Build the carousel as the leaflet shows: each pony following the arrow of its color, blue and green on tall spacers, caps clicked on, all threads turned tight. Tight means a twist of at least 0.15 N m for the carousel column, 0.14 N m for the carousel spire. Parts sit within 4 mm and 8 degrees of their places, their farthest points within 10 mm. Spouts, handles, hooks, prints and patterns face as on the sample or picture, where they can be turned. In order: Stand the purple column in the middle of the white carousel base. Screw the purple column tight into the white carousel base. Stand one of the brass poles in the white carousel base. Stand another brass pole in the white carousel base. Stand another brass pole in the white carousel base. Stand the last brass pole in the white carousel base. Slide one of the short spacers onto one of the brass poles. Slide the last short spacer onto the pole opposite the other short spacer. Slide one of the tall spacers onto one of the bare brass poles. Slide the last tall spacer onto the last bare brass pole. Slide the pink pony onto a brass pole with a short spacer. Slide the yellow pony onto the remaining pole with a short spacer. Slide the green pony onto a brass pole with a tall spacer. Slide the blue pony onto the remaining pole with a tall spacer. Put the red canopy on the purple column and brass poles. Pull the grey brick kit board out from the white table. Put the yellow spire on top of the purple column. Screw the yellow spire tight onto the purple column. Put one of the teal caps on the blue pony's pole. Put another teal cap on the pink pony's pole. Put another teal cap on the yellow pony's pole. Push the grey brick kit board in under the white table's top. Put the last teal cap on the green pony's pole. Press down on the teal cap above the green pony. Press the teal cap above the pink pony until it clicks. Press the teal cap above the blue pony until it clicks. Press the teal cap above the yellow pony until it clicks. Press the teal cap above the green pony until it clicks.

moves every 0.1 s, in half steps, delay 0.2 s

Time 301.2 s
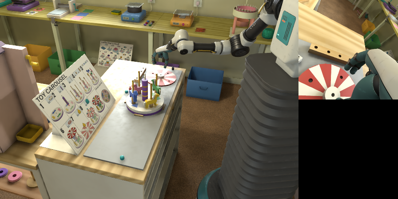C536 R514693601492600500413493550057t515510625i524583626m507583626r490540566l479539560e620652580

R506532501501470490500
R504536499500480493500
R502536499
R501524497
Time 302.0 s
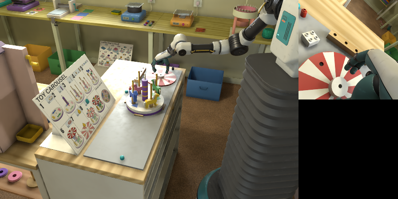C536 R516703602500600500404500529057t515510625i524583626m507583626r490540566l479539560e618651580

R501528497
R501534497
R502528499
R502516499
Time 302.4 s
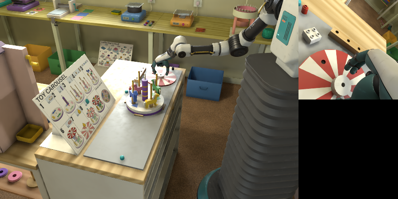C536 R516708602500600500404500530057t515510625i524583626m507583626r490540566l479539560e617652578

R502504499
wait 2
Rt500505500i500495500m500495500
hold
Ri500495500m500495500
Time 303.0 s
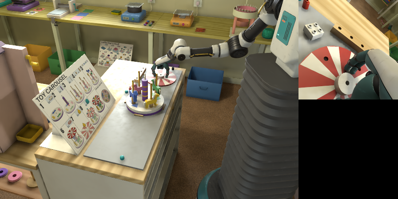C536 R516711602500600500404500530057t515510625i524583626m507583626r490540566l479539560e617653577

Rt500504500i500495500m500495500
Rt500504500i500495500m500494500
Rt500504500i500494500m500494500
Rt500504500i500494500m500494500
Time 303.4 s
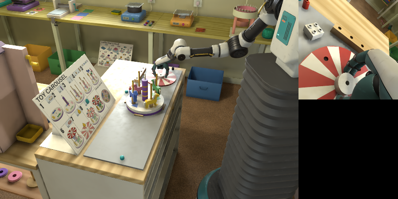C536 R516711602500600500404500530045t515516625i524576626m506576626r490540566l479539560e617653577

Rt500505500i500494500m500494500
Rt500505500i500499500m500500499
Rt500505499i500497499m500498499
Rt501514497i499493498m500494498r500500498l500500498
